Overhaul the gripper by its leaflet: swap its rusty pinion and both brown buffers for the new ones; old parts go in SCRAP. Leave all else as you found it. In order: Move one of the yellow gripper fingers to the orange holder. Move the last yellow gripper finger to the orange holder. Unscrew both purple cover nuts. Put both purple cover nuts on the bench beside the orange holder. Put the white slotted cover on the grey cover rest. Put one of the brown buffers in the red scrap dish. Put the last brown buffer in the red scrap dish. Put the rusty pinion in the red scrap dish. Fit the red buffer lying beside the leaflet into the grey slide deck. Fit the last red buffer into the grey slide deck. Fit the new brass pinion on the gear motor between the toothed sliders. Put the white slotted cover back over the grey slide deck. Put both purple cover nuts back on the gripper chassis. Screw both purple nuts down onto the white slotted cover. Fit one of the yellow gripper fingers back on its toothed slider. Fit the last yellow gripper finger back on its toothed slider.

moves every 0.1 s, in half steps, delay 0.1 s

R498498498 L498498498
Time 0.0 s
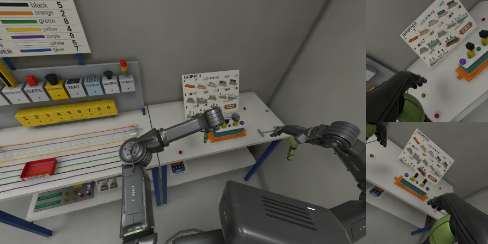C546 R614632349501600500483501598096t515488623i521606624m504606625r487607622l472604602e671626292 L535647379499600500517500401096t515512623i521394624m504394625r487393622l472396602e471619326

R498492498 L498492498
R498478498e500482500 L498478498e502480500
R498460498e500464498 L498462498e502462500
R496454497e500458498 L498454498e502456500
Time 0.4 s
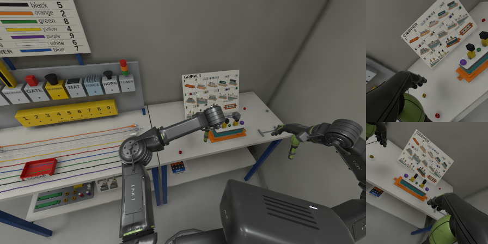C546 R614630349500600499483501598096t515488623i521606624m504606625r487607622l472604602e671625292 L535645379499600500517500401096t515512623i521394624m504394625r487393622l472396602e471618326

R497460495e501464496 L498462498e502464500
R499474496e503474496 L498472498e502474502
Le504490503
hold
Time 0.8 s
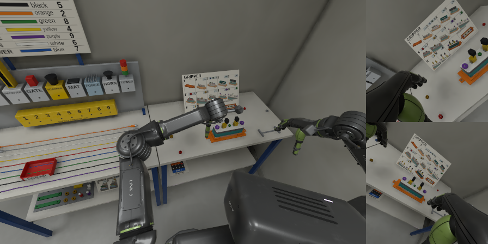C546 R614622349501600499483501598096t515488623i521606624m504606625r487607622l472604602e671617292 L535637379499600500517500401096t515512623i521394624m504394625r487393622l472396602e471610326

hold
L499494496
hold
R498496498 B501498500
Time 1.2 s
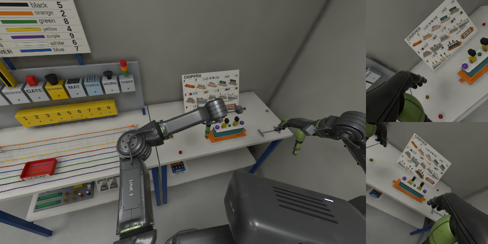C546 R614622349500600499483501598096t515488623i521606624m504606625r487607622l472604602e671617292 L535637379499600500517500401096t515512623i521394624m504394625r487393622l472396602e471610326

B504492502
B508483506
B513472509
B518462511
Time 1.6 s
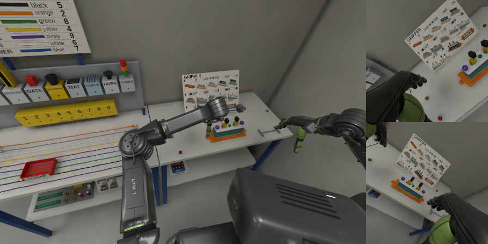C546 R616622352501600500482500598096t515488623i521606624m504606625r487607622l472604602e674617295 L537637381500600500518500402096t515512623i521394624m504394625r487393622l472396602e474610328

B521455513
B524451514
B525448515
B526446516
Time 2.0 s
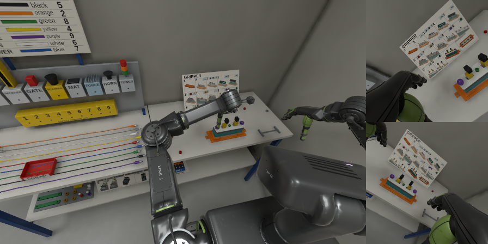C546 R631622368500600500478501598096t515488623i521606624m504606625r487607622l472604602e689617312 L551637394499600500522500402096t515512623i521394624m504394625r487393622l472396602e488610337

B525449516
B523452515
B520457513
B516465510
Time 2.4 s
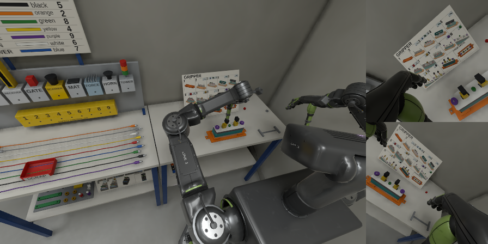C546 R645622387500600499473501596096t515488623i521606624m504606625r487607622l472604602e706617334 L564637409499600500527500404096t515512623i521394624m504394625r487393622l472396602e503610349

B512474507
B508484505
hold
hold
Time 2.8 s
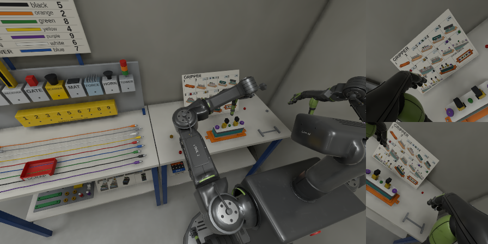C546 R652622396500600499471501596096t515488623i521606624m504606625r487607622l472604602e714616346 L570637416499600500529500404096t515512623i521394624m504394625r487393622l472396602e511610355

hold
R500498498
hold
hold
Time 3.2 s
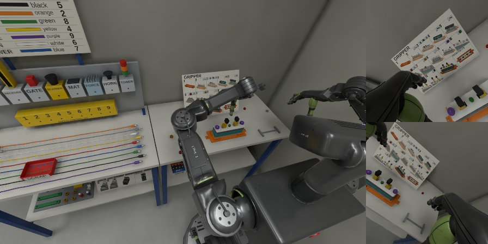C546 R650622395501600500471501596096t515488623i521606624m504606625r487607622l472604602e714617346 L569637415500600500529500404096t515512623i521394624m504394625r487393622l472396602e512610355

hold
hold
R497496495
Lm500502500
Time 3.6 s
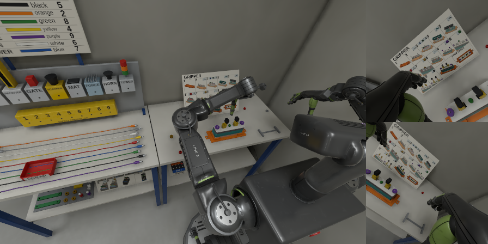C546 R651622395501600499471501596096t515488623i521606624m504606625r487607622l472604602e714617346 L569637416499600500529500404096t515512623i521394624m504394625r487393622l472396602e512610356

L500498498i498500500m500519499r500511501l500502501
Li496500500m500544485r500542494l502524507
Li495500500m502555462r502564467l506554496
Lm502542456r503552448l507562468
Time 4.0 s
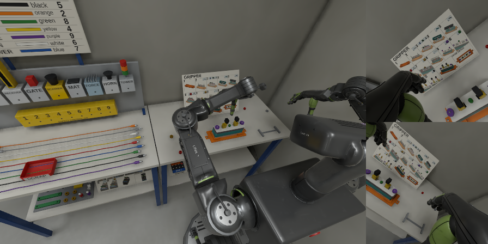C546 R651622395501600499471501596096t515488623i521606624m504606625r487607622l472604602e714617345 L569637416499600500529500404086t515512623i518395624m504427618r487422620l473410608e512610356

Li498500500m502519468r502525456l504538454
Lm501505487l502512462
Lm500501494r500500495l500500484
Lm500500495r500499495l501500495
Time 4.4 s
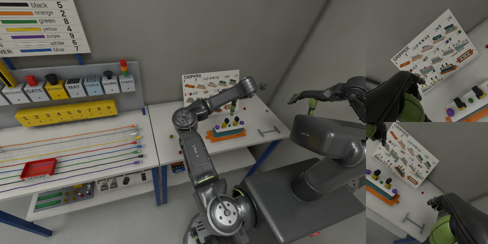C546 R651622395501600499471501596096t515488623i521606624m504606625r487607622l472604602e714617345 L569637416499600500529500404071t515512623i516395624m506457579r490461571l478461563e512610356

Rm500498500
Ri498500500m500481499r500489501l500498501
Ri496500500m500456485r500458494l502476507 Ll500500499
Ri495500500m502444462r502436467l506446496
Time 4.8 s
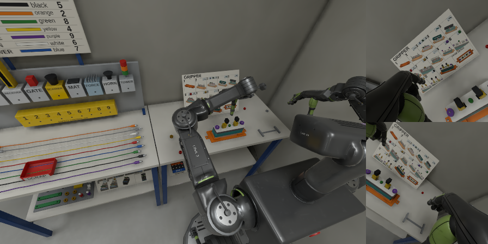C546 R651622395501600499471501596096t515488623i520606624m504595625r487600622l472603603e714617345 L569637416499600500529500404072t515512623i516395624m506457574r490460567l479461560e512610356

Rm502458456r503448447l507438468
Ri498500500m502482468r502476456l504462454
Rl502488462
Rm500499494l500500484
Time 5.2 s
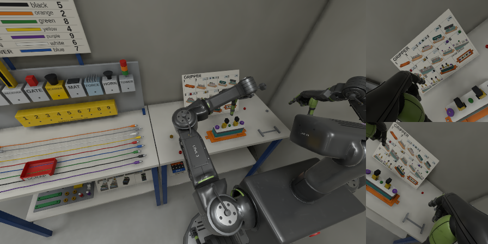C546 R651622395501600500471501596072t515488623i516604624m506544580r490539572l478538570e714617345 L569637416499600500529500404072t515512623i516395624m506457574r490460566l479461560e512610356

Rm500500496r500501495l501500495
Rr500500498
R492500497497498504500m500500498r500500498
R484502496497498508500r500500498l500500499
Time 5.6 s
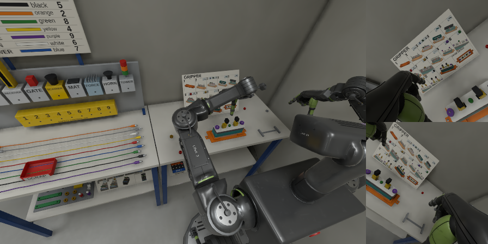C546 R651622395500600499471501596072t515488623i516605624m506544575r490540568l479539560e714617345 L569637416499600500529500404072t515512623i516395624m506457574r490460566l479461560e512610356

R477506495494496511500r500500498
R467508493492494515500
R459510492487492522500
R451510489484492528500
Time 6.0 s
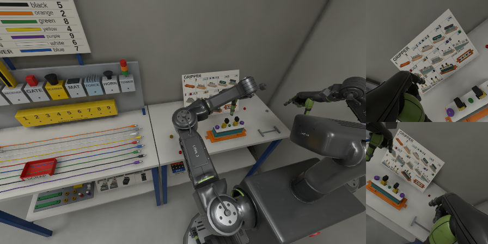C546 R646624394492600495468503595072t515488623i516605624m506544574r490540566l479539559e714617346 L569637416499600500529500404072t515512623i516395624m506457574r490460566l479461560e512610356

R443508486481494532500
R438504483478494537500
R434498482474494543500
R432492480469498548500
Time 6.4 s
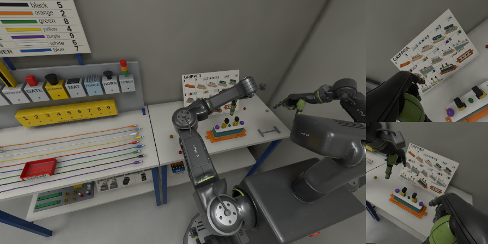C546 R631626391467591477461509592072t515488623i516605624m506544574r490540566l479539559e714618346 L569637416499600500529500404072t515512623i516395624m506457574r490460566l479461560e512610356

R432484482464502553500
R433474488457506556500
R438464497453510562500
R446456510448516565500
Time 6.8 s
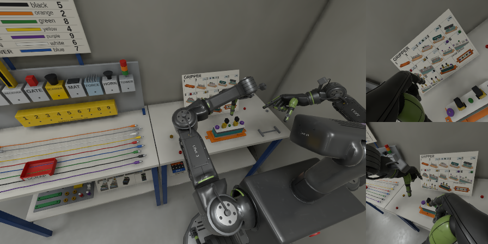C546 R615620387435561454457520588072t515488623i516605624m506544574r490540566l479539559e714620347 L569637416499600500529500404072t515512623i516395624m506457574r490460566l479461560e512610356

R458450526442522564500
R469448544436528565500
R483450562428534566500
R497456578419538567500
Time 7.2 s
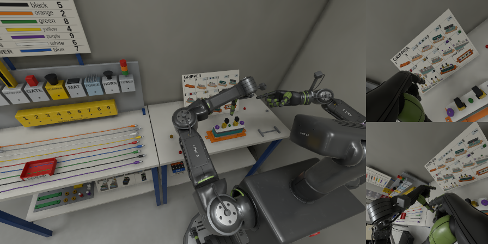C546 R606608394411500454458539582072t515488623i516605624m506544574r490540566l479539559e714622347 L569637416499600500529500404072t515512623i516395624m506457574r490460566l479461560e512610356

R505460590411540568500
R511468593403538567500
R514480587401532568500
R515494577401528568500
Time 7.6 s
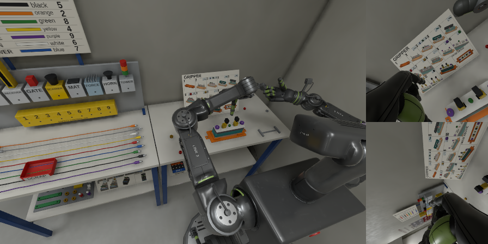C546 R608598416420440503451567555072t515488623i516605624m506544574r490540566l479539559e713623349 L569637416499600500529500404072t515512623i516395624m506457574r490460566l479461560e512610356

R516508569401524566500
R517524561405522567500
R518542555407522569500e486514524
R516554545409522568500e487506522
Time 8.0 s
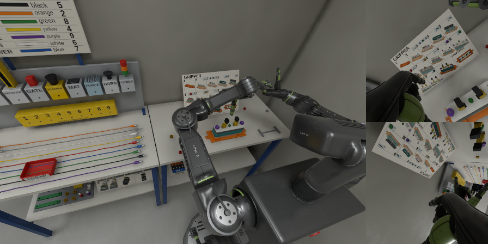C546 R613602434460436565423562515072t515488623i516605624m506544574r490540566l479539559e710625354 L569637416499600500529500404072t515512623i516395624m506457574r490460566l479461560e512610356

R510556532415522566500e484502524
R501560518420520565500e484504524
R495554509426518564500
R493544505432520563500
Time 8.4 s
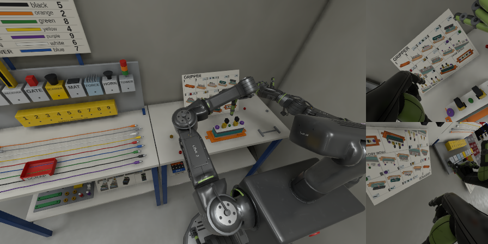C546 R616616442495479598403523500072t515488623i516605624m506544574r490540566l479539559e707626359 L569637416499600500529500404072t515512623i516395624m506457574r490460566l479461560e512610356

R503534508434526565500
R520528515434534567500
R538522516434544565500
R549520511435550559500
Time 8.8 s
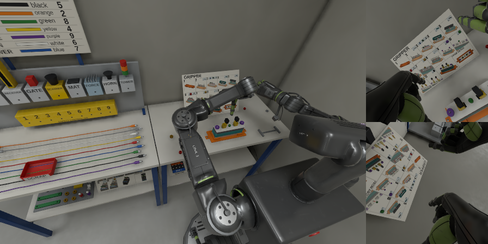C546 R620626446514533593405479522072t515488623i516606624m506544574r490540566l479539559e703628364 L569637416499600500529500404072t515512623i516395624m506457574r490460566l479461560e512610356

R552518502438550554500
R548518491442546548500
R539516479447542543500
R532512472450538535500
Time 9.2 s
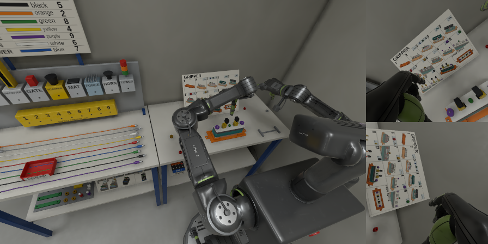C546 R631633445520578560432467565072t515488623i516606624m506544574r490540566l479539559e701627366 L569637416499600500529500404072t515512623i516395624m506457574r490460566l479461560e512610356

R525508467453534532500e493498507
R517506466458530526500e493500509
R513504466462524523500e493500507
R509498467467520519500e495500505
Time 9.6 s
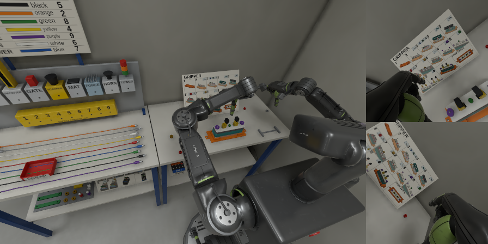C546 R636636438512595529455479587072t515488623i516606624m506544574r490540566l479539559e700626367 L569637416499600500529500404072t515512623i516395624m506457574r490460566l479461560e512610356

R507496469472518514500e495500505
R504496472478514511500e495498505
R503498478482510510500e495500503
R502496484487506506500
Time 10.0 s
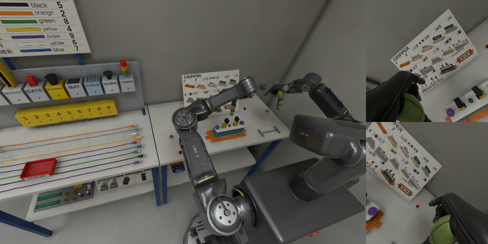C546 R637637430502600505469496595072t515488623i516606624m506544574r490540566l479539559e700626368 L569637416499600500529500404072t515512623i516395624m506457574r490460566l479461560e512610356

R501496490492504503500
R499496494
hold
hold
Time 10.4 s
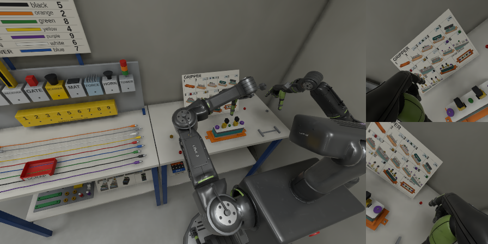C546 R638636429500600500472500596072t515488623i516606624m506544574r490540566l479539559e699626368 L569637416499600500529500404072t515512623i516395624m506457574r490460566l479461560e512610356

hold
hold
hold
R497496495
hold
R499496496
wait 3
L500498498500500498500
L503500496501498494500
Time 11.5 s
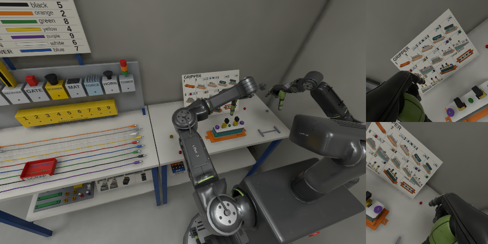C546 R638636428500600500472500596072t515488623i516606624m506544574r490540566l479539559e699626368 L569637416499600500529500404072t515512623i516395624m506457574r490460566l479461560e512610356

L507502497499496490500e498502500
L510504497500496484500
L514504498499494480500e494504499
L519506497498490475500e496502499
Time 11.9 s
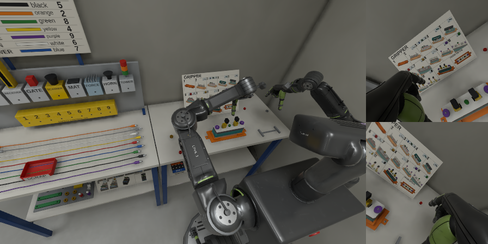C546 R638636428500600500472500596072t515488623i516606624m506544574r490540566l479539559e699626368 L571638416507600500531498405072t515512623i516395624m506457574r490460566l479461560e511611356

L523504497496488469500e494504499
L527506496495488465500e492508499
L529504494496484461500e490510499
L531502492492482456500e484512496
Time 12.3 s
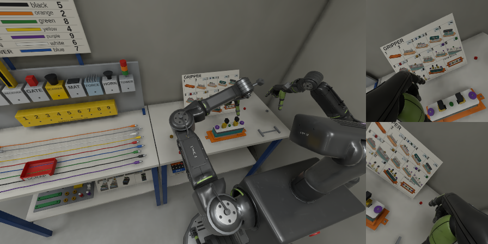C546 R638636428500600500472500596072t515488623i516606624m506544574r490540566l479539559e699626368 L577639416529596499537488408072t515512623i516395624m506457574r490460566l479461560e509611355

L533498493489480452500e484512496
L535494493485476447500e484516496
L536490491482474443500e484516496
L534484491479472438500e479518493
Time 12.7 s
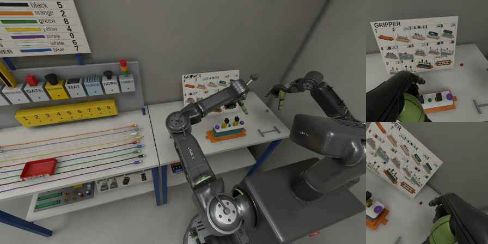C546 R638636428500600500472500596072t515488623i516606624m506544574r490540566l479539559e699626368 L587639415560580499543467416072t515512623i516395624m506457574r490460566l479461560e506614354

L532480490473470437500e481516493
L527474492467466435500e483514493
L525470496462464430500e479518491
L519466497456464429500e475520488
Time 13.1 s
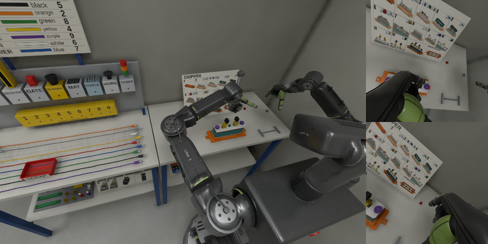C546 R638636428500600500472500596072t515488623i516606624m506544574r490540566l479539559e699626368 L595634414590543505536432436072t515512623i516395624m506457574r490460566l479461560e501617352

L510462497450464426500e475522488
L502460502446462425500e477524489
Re500500500 L495458505440462425500e478522487
L487458508435466422500e477522489
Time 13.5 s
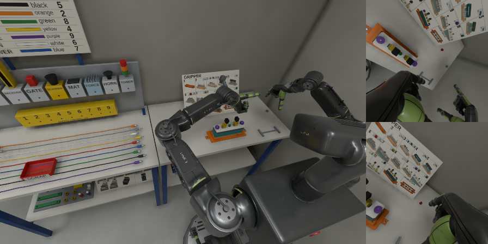C546 R638636428500600500472500596072t515488623i516606624m506544574r490540566l479539559e699625368 L599624415596495526503404473072t515512623i516394624m506457574r490460566l479461560e496622350

Re498504502 L476458511431468419500e474522484
L467462515427468419500e476520484
L459470518423470418500e476526482
L453472519421474416500e478526483
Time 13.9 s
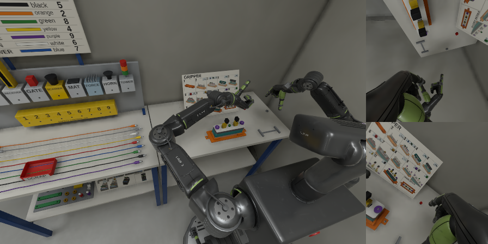C546 R638636428500600500472500596072t515488623i516606624m506544574r490540566l479539559e699626368 L593615419571465561446417516072t515512623i516394624m506457574r490460566l479461560e491625346

L448472521420478411500e477522480
L448468523421480406500
L465444519433484407500
L488424512451488420500
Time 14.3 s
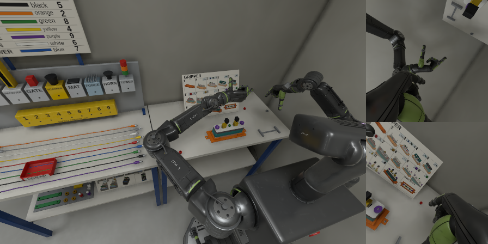C546 R638636428500600500472500596072t515488623i516606624m506544574r490540566l479539559e699626368 L581609426536476590407486533072t515512623i516394624m506457574r490460566l479461560e486629342

L503424508461490434500e520478517
Re500502500 L504436511464488442500e524476518
L500454512461484448500e522472515
L498472512458484453500e520468513
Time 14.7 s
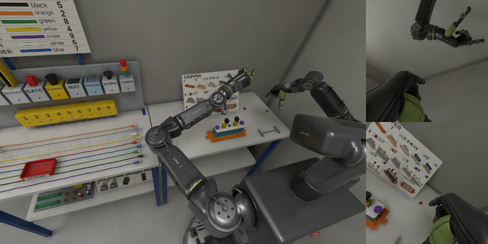C546 R638636428500600500472500596072t515488623i516606624m506544574r490540566l479539559e699626368 L580595430518494598413545519072t515512623i516394624m506457574r490460566l479461560e489624345

L501490508453484459500e522470513
L501504504453484465500
L500518500452482471500
L486532500448476470500
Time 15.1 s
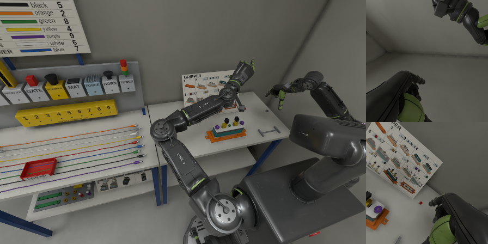C546 R638636428500600500472500596072t515488623i516606624m506544574r490540566l479539559e699626369 L579593432509523597432572489072t515512623i516394624m506457574r490460566l479461560e493617348

L464548499442470467500
L444558496441466463500
L435562488442464465500e493498495
L438564479446464470500e495494495
